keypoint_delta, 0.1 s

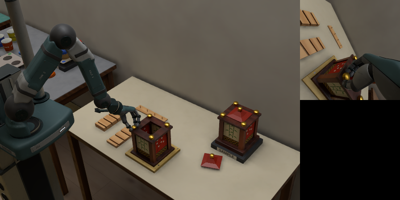R -157 1173 1407, 27 94 -23, 64 0 77, 20, tips 15 29 124, 24 65 126, 6 64 125. Base. Camera 1361, -4 59 81, 100 7 0

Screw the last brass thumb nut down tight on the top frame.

R495501501517498508497498487t502514495i499493497m500496497 B500500500
